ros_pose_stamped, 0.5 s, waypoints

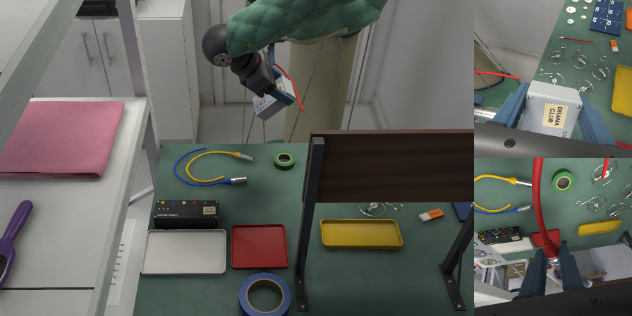R 455 295 263, 33 49 -81, -83 56 0, 18. L 493 401 282, -66 28 -70, 53 83 -16, 60. Camera 1157 1017 924, -46 -55 -69, -76 65 -1
right_pose: {position: {x: 0.4552, y: 0.2951, z: 0.2627}, orientation: {x: -0.447, y: 0.839, z: 0.145, w: 0.273}}
right_gripper: {position: 0.0176}
left_pose: {position: {x: 0.4931, y: 0.4013, z: 0.2819}, orientation: {x: -0.287, y: -0.876, z: -0.034, w: 0.387}}
left_gripper: {position: 0.0598}

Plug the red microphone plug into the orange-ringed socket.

right_pose: {position: {x: 0.4626, y: 0.3031, z: 0.2599}, orientation: {x: -0.505, y: 0.812, z: 0.073, w: 0.283}}
right_gripper: {position: 0.0004}
left_pose: {position: {x: 0.4738, y: 0.4076, z: 0.2998}, orientation: {x: -0.243, y: -0.879, z: -0.087, w: 0.401}}
left_gripper: {position: 0.0497}
